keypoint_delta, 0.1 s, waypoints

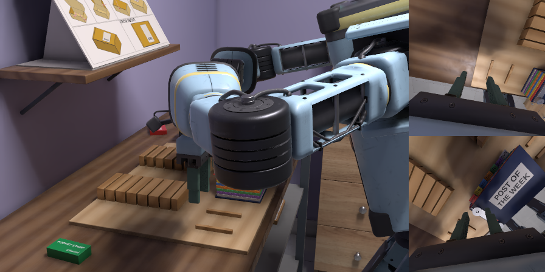R 46 407 1059, -1 100 0, 84 1 54, 36. L -11 386 846, 0 100 0, 33 0 95, 45. Base. Camera 1357, 0 31 95, 100 0 0

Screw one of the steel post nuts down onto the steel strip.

R500500501540501474460501525 L500501501500499499500499499 B500500500
